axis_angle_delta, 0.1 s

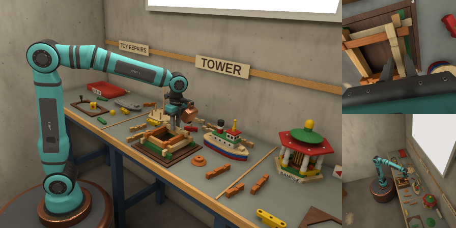R 606 -122 94, 0 0 -100, 91 40 0, 26. Base. Camera 155 -1129 636, 36 85 -40, 93 -38 4

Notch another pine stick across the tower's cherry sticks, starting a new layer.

position: 0.0 0.0 0.2; rotation: -0.39 -0.90 -0.17 0.1
